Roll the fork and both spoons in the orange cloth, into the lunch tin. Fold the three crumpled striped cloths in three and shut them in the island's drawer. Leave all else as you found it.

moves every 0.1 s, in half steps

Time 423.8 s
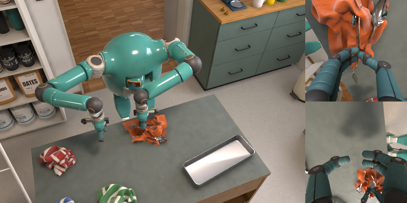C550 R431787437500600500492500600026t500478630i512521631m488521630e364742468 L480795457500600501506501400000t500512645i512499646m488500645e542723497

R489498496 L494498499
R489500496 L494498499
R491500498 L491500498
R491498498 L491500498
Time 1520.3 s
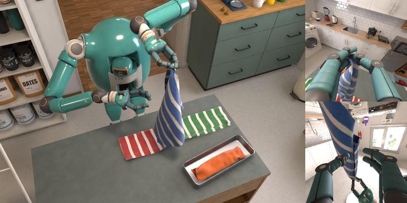C550 R488740454598494482518500598032t500475646i512524646m488524647e360769471 L513674439556526422422484439000t500495642i512494649m488494648e533665537

hold
hold
hold
hold
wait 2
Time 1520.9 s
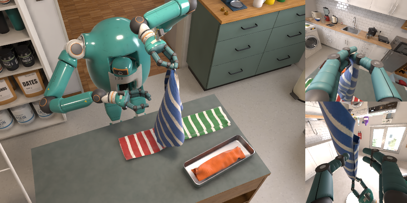C550 R487740454598494482518500598032t500475646i512524646m488524647e360769471 L513674439556526421422484439000t500495642i512494649m488494648e533665537

hold
hold
hold
hold
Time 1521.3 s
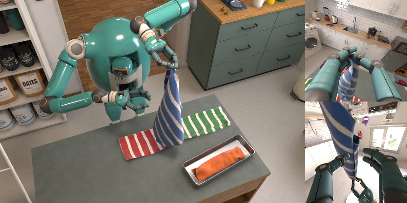C550 R487740454598494482518500598032t500475646i512524646m488524647e360769471 L513674439556526422422484439000t500495642i512494649m488494648e533665537

hold
hold
hold
hold
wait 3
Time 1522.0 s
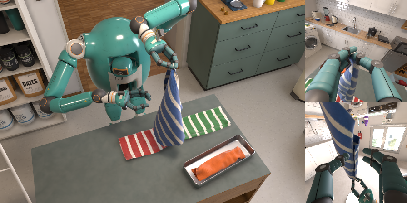C550 R487740454598494482518500598032t500475646i512524646m488524647e360769471 L513674439556526422422484439000t500495642i512494649m488494648e533665537

hold
hold
hold
hold
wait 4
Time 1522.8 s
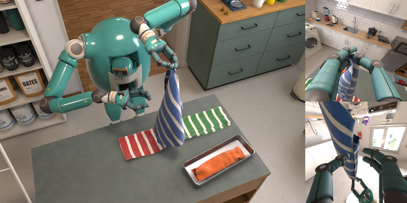C550 R487740454598494482518500598032t500475646i512524646m488524647e360769471 L513674439556526422422484439000t500495642i512494649m488494648e533665537

hold
hold
hold
hold
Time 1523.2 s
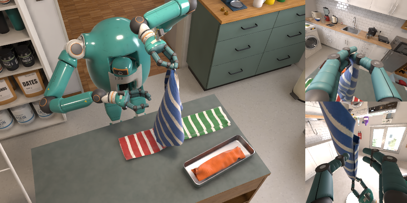C550 R487740454598494482518500598032t500475646i512524646m488524647e360769471 L513674439556526422422484439000t500495642i512494649m488494648e533665537

hold
hold
hold
hold
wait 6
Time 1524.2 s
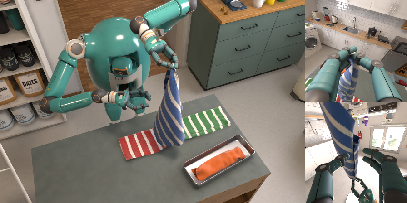C550 R487740454598494482518500598032t500475646i512524646m488524647e360769471 L513674439556526422422484439000t500495642i512494649m488494648e533665537

hold
hold
hold
hold
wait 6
